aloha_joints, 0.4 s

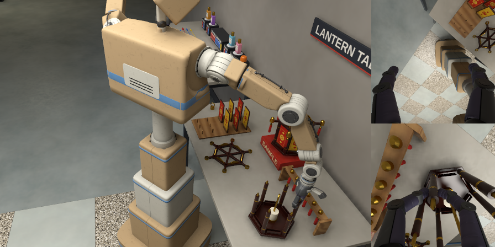R joints 37 73 -124 53 -4 23 -71, 109 -683 150, 0 0 -100, -98 19 0, 13, tips 0 -15 146, 0 15 147. L joints 132 38 -112 112 -83 32 -111, 352 280 572, 0 0 -100, 0 -100 0, 126, tips 0 75 146, 0 -74 147. Torso joints 763. Base. Camera -859 -751 1231, 64 46 -62, 59 -80 2
[2.302, 0.664, -1.957, 1.948, -1.454, 0.554, -1.936, 1.00, 0.000, 0.075, 0.146, 0.000, -0.074, 0.147, 0.651, 1.278, -2.166, 0.933, -0.078, 0.399, -1.246, 0.11, 0.000, -0.015, 0.146, 0.000, 0.015, 0.147, 0.763, 0.000, 0.000, 0.000]

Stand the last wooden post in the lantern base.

[2.302, 0.664, -1.957, 1.948, -1.454, 0.554, -1.936, 1.00, 0.000, 0.075, 0.146, 0.000, -0.074, 0.147, 0.650, 1.277, -2.166, 0.932, -0.077, 0.399, -1.245, 0.24, 0.000, -0.024, 0.146, 0.000, 0.023, 0.146, 0.763, 0.000, 0.000, 0.000]
